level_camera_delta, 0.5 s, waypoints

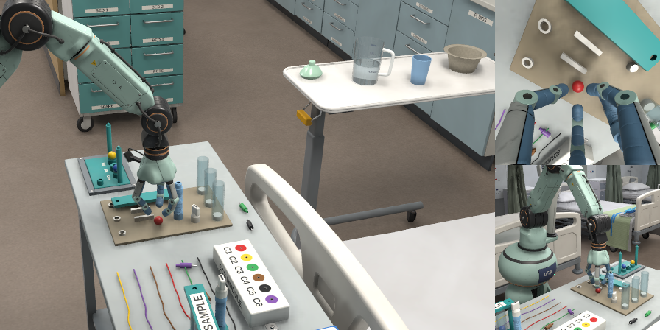R -175 959 1459, 0 100 0, 89 0 45, 32, tips 0 -24 147, 21 12 147, -21 12 146. Base. Camera 1018, 2 49 87, 100 -5 0

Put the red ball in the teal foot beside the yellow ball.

R500530500499500500489t500505499i495497499m505496499 B499500500
